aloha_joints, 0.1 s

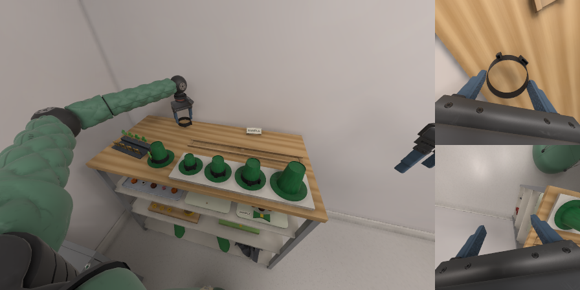R joints 92 83 -76 127 -80 102 -160, 551 -454 216, 0 0 -100, -42 91 0, 89. L joints 82 54 -80 88 85 -93 84, 861 417 72, 0 1 -100, -78 63 0, 81. Torso joints 594. Base. Head 14 39. Camera 144 21 524, 74 19 -64, 25 -97 0
[1.431, 0.944, -1.399, 1.534, 1.477, -1.620, 1.471, 0.74, 1.605, 1.444, -1.330, 2.218, -1.404, 1.782, -2.785, 0.81, 0.594, 0.000, 0.000, 0.000, 0.249, 0.687]

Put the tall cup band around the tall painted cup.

[1.461, 0.935, -1.409, 1.632, 1.500, -1.645, 1.544, 0.73, 1.607, 1.442, -1.329, 2.217, -1.402, 1.785, -2.785, 0.81, 0.593, 0.000, 0.000, 0.000, 0.251, 0.688]
